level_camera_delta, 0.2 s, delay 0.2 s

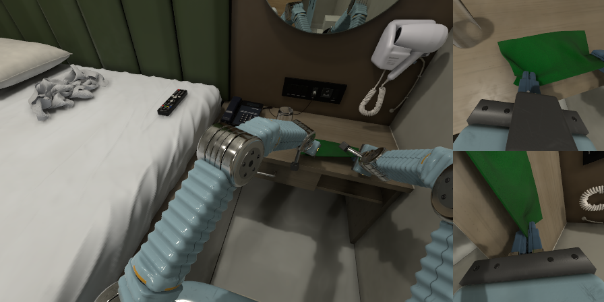R 488 564 569, 27 62 74, 34 -78 53, 6. L 315 563 611, 45 73 51, 75 0 -66, 2. Camera 592, 0 68 73, 100 0 0

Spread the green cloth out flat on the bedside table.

R500503496500500500494 L499507498500500502498
